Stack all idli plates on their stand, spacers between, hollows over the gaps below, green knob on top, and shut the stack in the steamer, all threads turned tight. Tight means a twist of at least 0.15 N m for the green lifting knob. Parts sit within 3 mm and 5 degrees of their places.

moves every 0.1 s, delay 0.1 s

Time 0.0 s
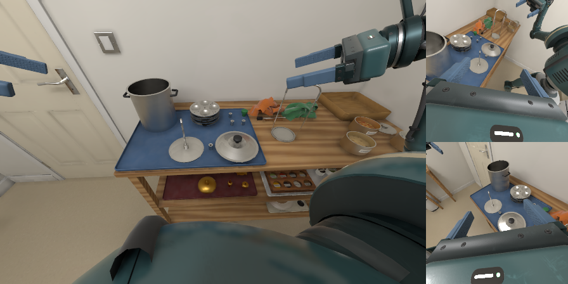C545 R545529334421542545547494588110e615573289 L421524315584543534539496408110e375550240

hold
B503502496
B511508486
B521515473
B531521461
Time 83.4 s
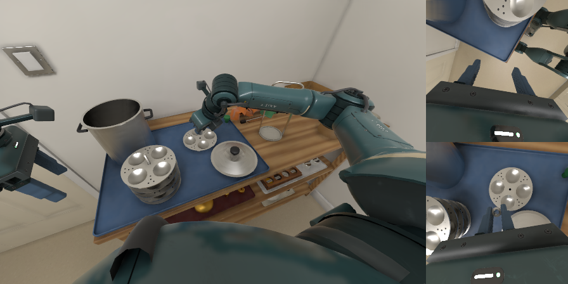C545 R485584346463586535568500573018e580549328 L416573291511599507559499420070e371540227

R467481463500492500500
R467482462500492501500
R467484462500492501500
R466486462500493500500e461489507
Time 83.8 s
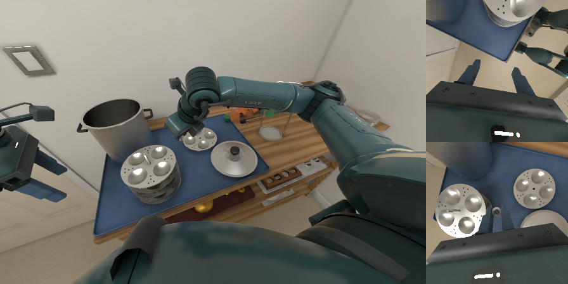C545 R470576330458586531559500581018e564546333 L416573291511599507559499420070e371540227

R467491463499494500500
R470495465499494500500
R477498473500496500500
R484500482500497500500
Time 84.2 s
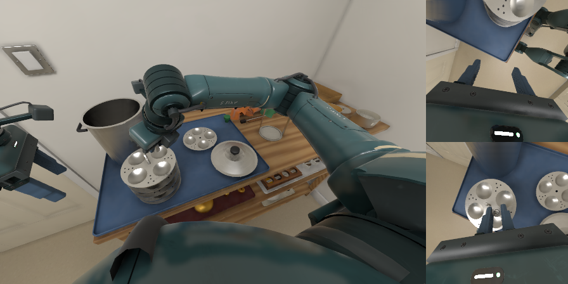C545 R458573315456586527552500585018e548542333 L416573291511599507559499420070e371540227

R492501491
hold
hold
hold
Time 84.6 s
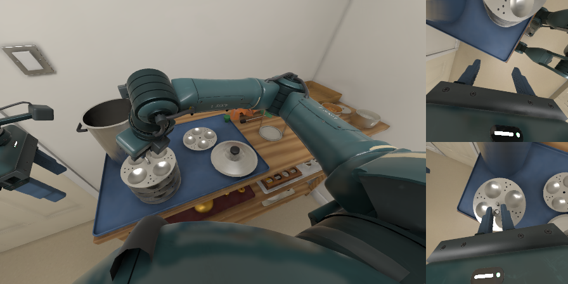C545 R456573312456586526551500586018e545542333 L416573291511599507559499420070e371540227

hold
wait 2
R494500504
R488501507
R489503507
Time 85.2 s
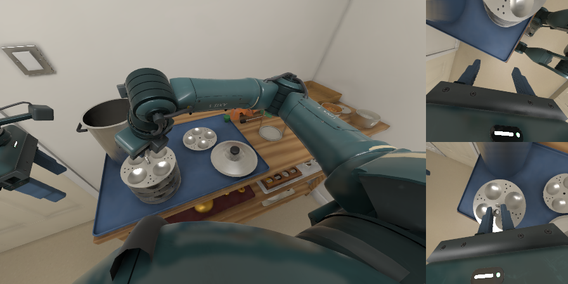C545 R453574314456586526551500586018e543542333 L416573291511599507559499420070e371540227

R493504504
R497505501
R499505500
R500503500
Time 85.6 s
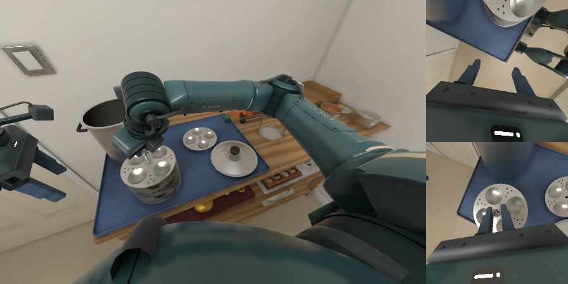C545 R451576315456586526551500586018e542544333 L416573291511599507559499420070e371540227

hold
hold
R500506500
R500514501
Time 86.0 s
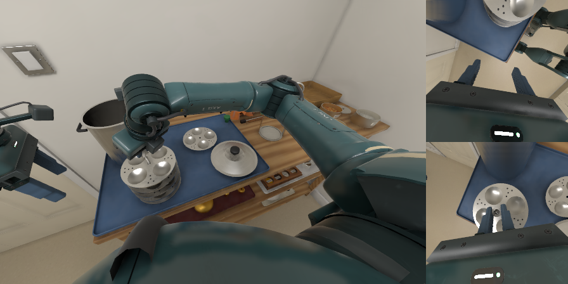C545 R451577315456586526551500586018e543544333 L416573291511599507559499420070e371540227

R500518501
R500519500
R500516499
R500510499500500500520
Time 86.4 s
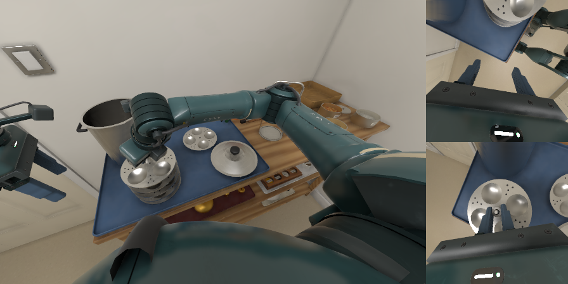C545 R451585315456586526551500586018e543549332 L416573291511599507559499420070e371540227

R500504500
hold
hold
hold
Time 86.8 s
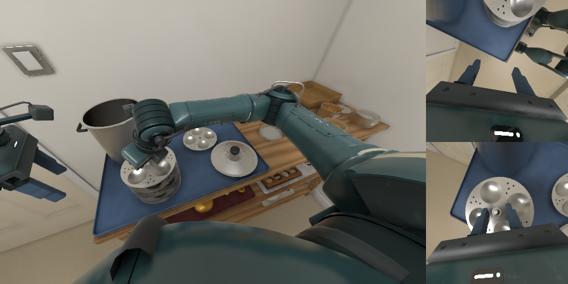C545 R451586315456586526551500586038e544549332 L416573291511599507559499420070e371540227

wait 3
R504492497
R509482494500500500532
R515471492
R519467495500498500500 L500498500
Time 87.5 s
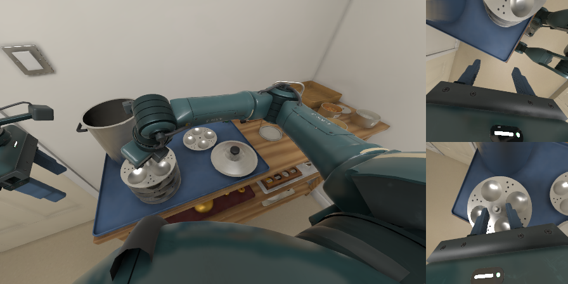C545 R453582314456586526551500586041e544547333 L416573291511599507559499420070e371540227

R521483511500492497500 L501490501
R521504528500486495500 L504483505
R522514537500484494500 L513487518
R523515538500484494500 L522495530
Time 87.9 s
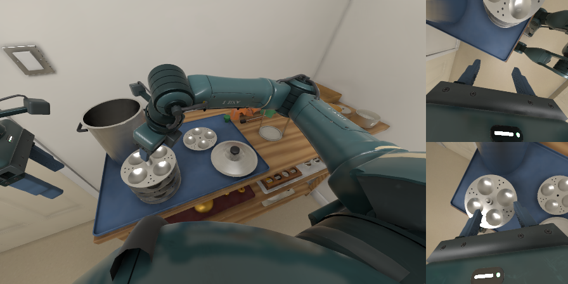C545 R463576321457588520538498593070e559545333 L417568293511599507559499420070e372538232

R523515538500484494500 L527505537
R523515538500483494500 L529512539501499500500
R523515537501483494500 L529516540
R523515537501483494500 L529516540
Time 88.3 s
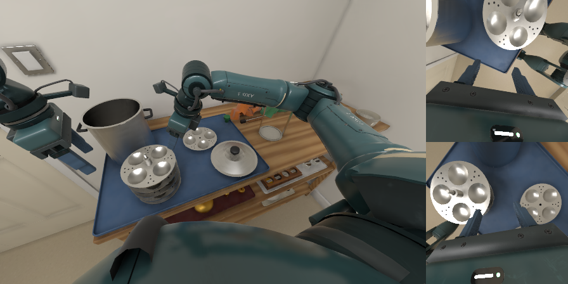C545 R473582337461592509513495599070e569547332 L429571309511599507560499420070e380539251

R524515537500483494500 L529516539
R524515537500483494500 L529516539e526502534
R523515537501484495500 L530516540502500499500
R523515537501484495500 L530515540
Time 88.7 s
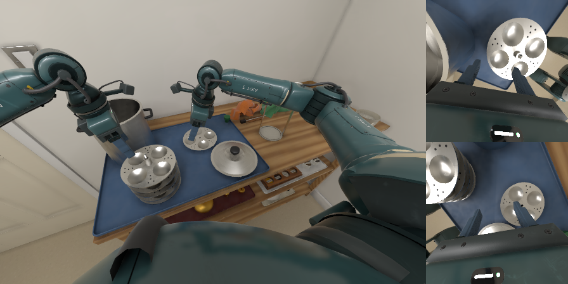C545 R483589354468595501487495599070e572548331 L442578326511599507560499420070e392541267

R524515537500483494500 L529515540
R523515537500483494500 L529516540
R523516537501483494500 L529517540
R522519535501484494500 L528518539
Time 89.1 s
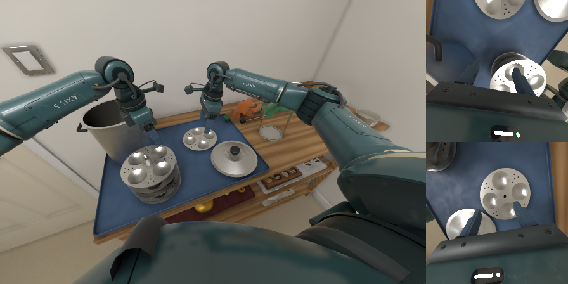C545 R493596371476597494463497593070e568549332 L455585344512599508560499420070e408542281

R520525531501485494500 L526525536
R517530526501486495500 L522532531502500499500
R512527518501489496500 L515539522
R506519510501493498500 L509541513
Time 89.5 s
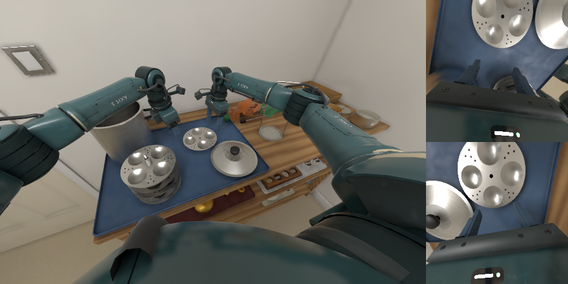C545 R501606383485598491445499583070e560550332 L465595357512599508560499420070e423545287

R503510504 L504534507
L501523503
L500512500
hold
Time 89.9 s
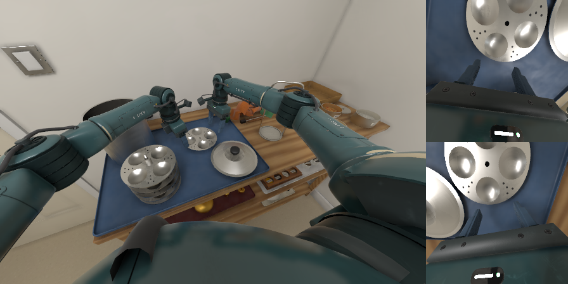C545 R503611385487599491440500580070e557552332 L468610361513599509560500420070e430552288

hold
hold
hold
R499506500 L500506500
R499513500 L500513500
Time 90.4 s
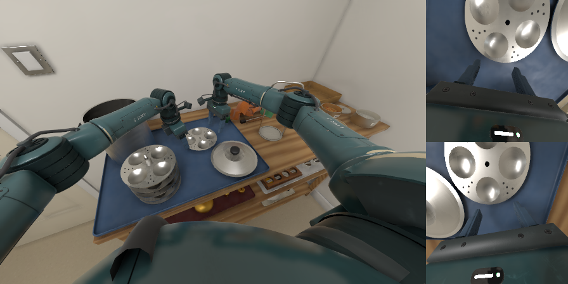C545 R502611386487599491440499580070e557552332 L468610361513599509560500420070e430553288

R500516500 L500516500
R500514500 L501513501
R497509497 L504508502
R494503496 L506503503
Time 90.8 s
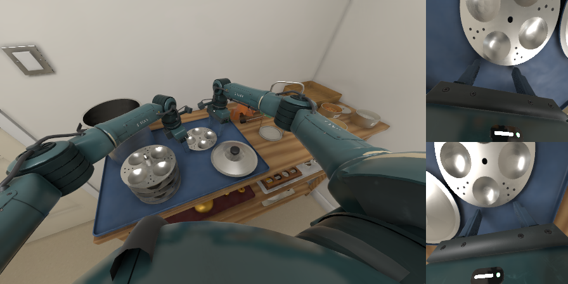C545 R502617385487599491440500580070e556555332 L468617361513599509560500420070e432555288

R494500496 L506500504
R494498496 L505498505
R492490494 L505490503
R491481491 L504480500
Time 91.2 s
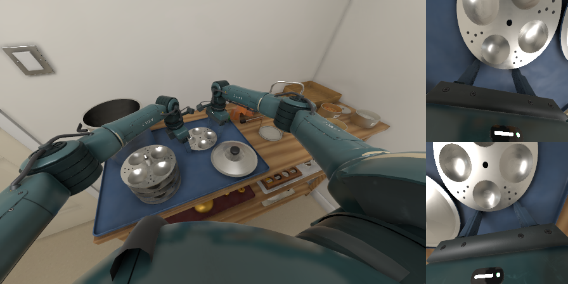C545 R501617384488599492440500580070e557554332 L469617362511599508559500420070e434554288

R487470484 L499469492
R482463476 L494461485
R479458472 L491456480
R479455470 L491453478
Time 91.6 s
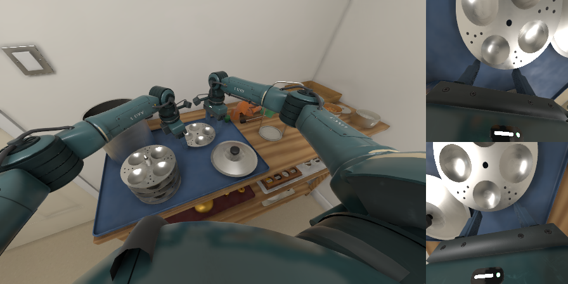C545 R498604379489599492441499580070e561549333 L466603357511599508559500419070e421548286

R479454469 L491453477
R478455468 L490454476
R476459464 L487458473
R473464459 L485463468
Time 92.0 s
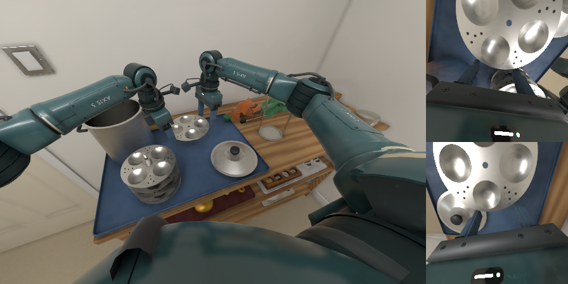C545 R491585367489599492440499580070e561541333 L459584345511599508559500419070e407540280

R470472455 L482471464
R468479452e487490501 L480479460
R467488449 L479487458
R467495448 L479493457
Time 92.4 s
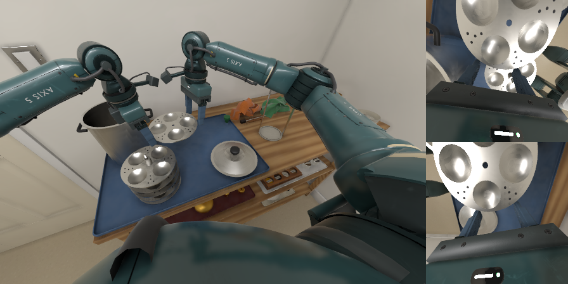C545 R481574350489599492440500580070e557537333 L449574328511599508559500420070e392538267

R468499450 L480498458
R470500453 L482500462
R476503463 L488502471501499498500
R482506474 L494506482
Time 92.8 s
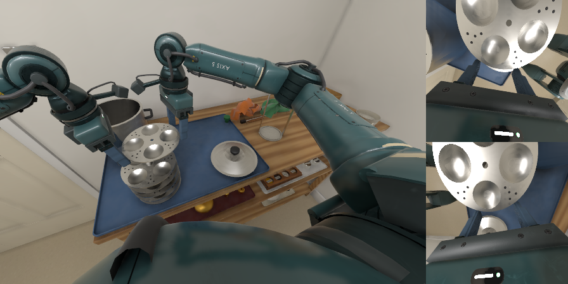C545 R471574331490599492440500580070e550537334 L439574309511599509560500420070e380540253

R488510483 L499510492
R491511489 L502510498
R493507492 L504506501
hold
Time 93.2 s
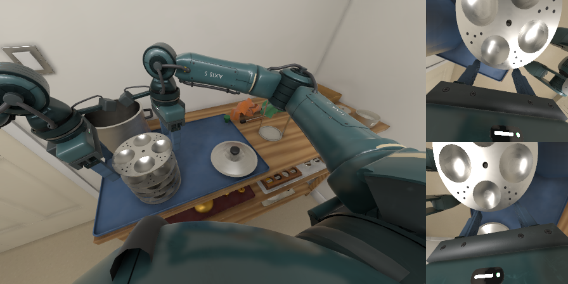C545 R469579327490599492440500580070e548539333 L436578305511599508560500420070e378542249

R494500494
hold
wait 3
R494501495 L506501504
R494504495 L506504504
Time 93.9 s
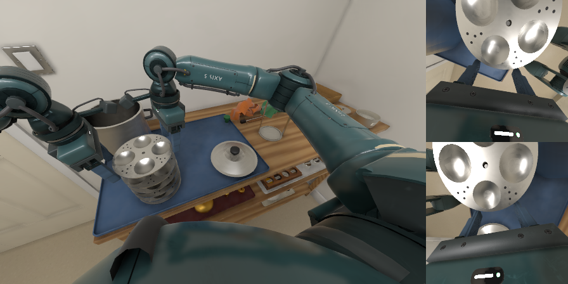C545 R469579327489599492440500580070e548540333 L436579305511599508560500420070e378542249

R495506495 L506505504
R494507495 L506506504
R494509494 L506508504
R494509494 L505509503
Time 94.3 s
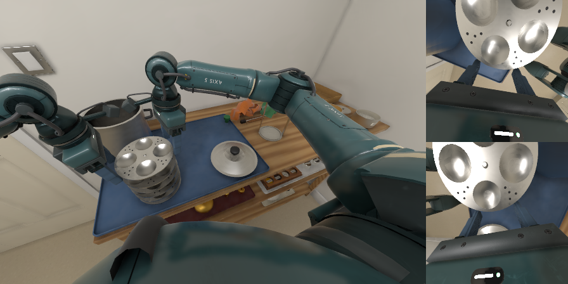C545 R469582327489599492440500580070e549541333 L436581305511599508560500420070e378543249

R494506494 L505505503502500498500
R494502494499500502500
L506499504
L506499504
hold
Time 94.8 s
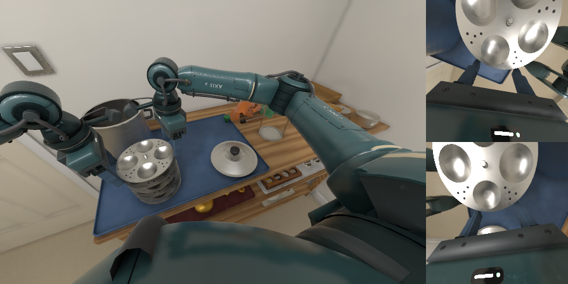C545 R469584327489599492440500580070e549542333 L436584305511599508559500420070e378544248

hold
R497500496 L504499502
R499500498 L501499500
R502499500 L498499498
R504499503 L496499497
R504500503
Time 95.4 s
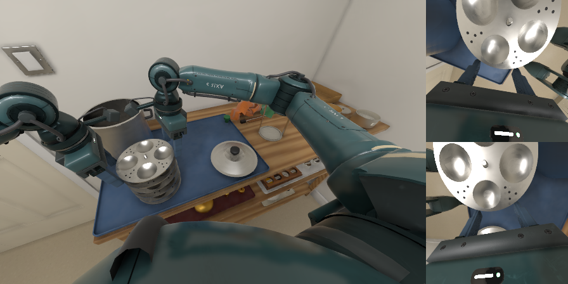C545 R469584327488599491440500580070e551542333 L435583304512599509560500420070e377544246

L499500499
R500500500
hold
hold
R500493501 L499493500
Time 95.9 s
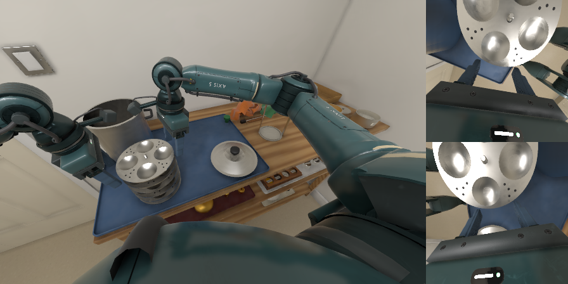C545 R470584327488599490440500580070e551543334 L435583304512599509560500420070e377544246

R501486502500501500500 L498488499
R504484506501506501500 L495490496
R507487511501511502486 L492496494500500500488
R510495517501515503500 L489498493
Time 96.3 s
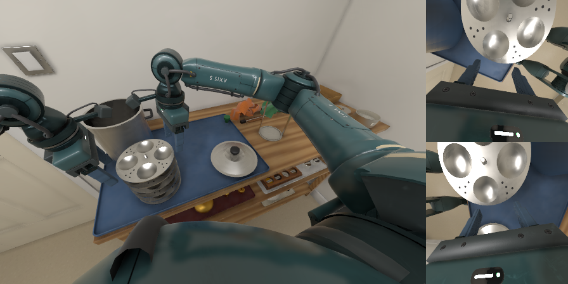C545 R471579329486599492445499584070e553540334 L433580303512599510560500420069e376543244

R511503521502517503500 L487498491
R513506523502517503500 L485498490
R513507523502517503500 L483497488
R513507523502517503500 L482496487
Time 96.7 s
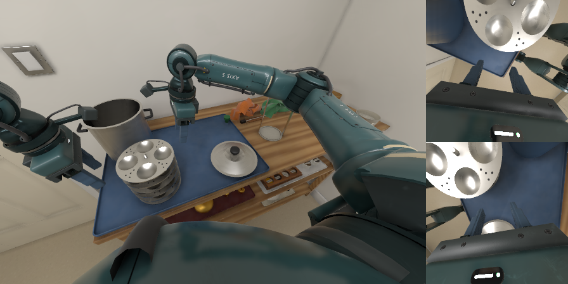C545 R475579337481598498465495593056e560541333 L428579299513599510560500420058e374543238

R512507522502517503500 L482495488
R513507522502517503500 L482495488
R513507523502517503500 L482495488
R513506523502517503500 L482495488
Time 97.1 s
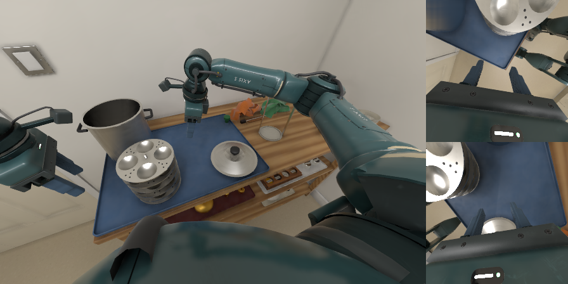C545 R481582347477597506491492599056e567543332 L420577294513599510560500420058e371542229

R513506523502517503500 L483495488
R514507523502517503500 L485496489
R514507522502517503500 L487496491
R513507523502517503500 L489497493
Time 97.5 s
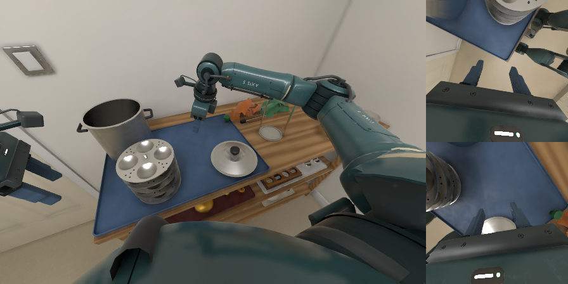C545 R487586359475595516521489597056e574545331 L412574288513599510560500420058e370541219

R513506523502517503500 L490497494
R514506523502517503500 L493498496
R514507522502517503500 L496499497
R514507523501517503500e506500498
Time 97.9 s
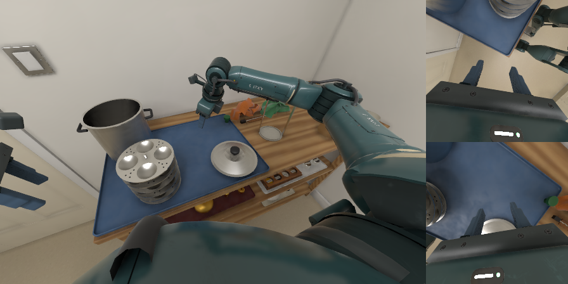C545 R493588369476594525546488588056e577546330 L408573285513599510560500420058e370541215

R514506523502517503500 L499500500
R514506522502517503500
R514507522502517503500 L500500500
R515506523502518503500
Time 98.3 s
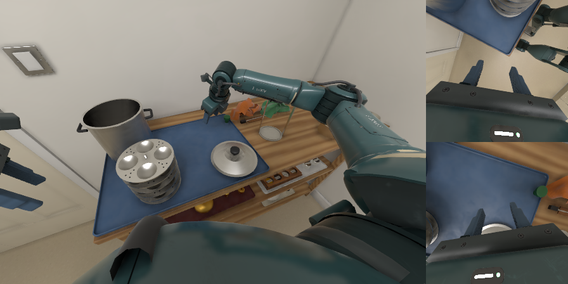C545 R498591378478592532565489575056e579547329 L408573285513599510560500420058e370541215

R515506523502518502500
R514507522502517503500
R514507521502517503500
R515506522502517503500
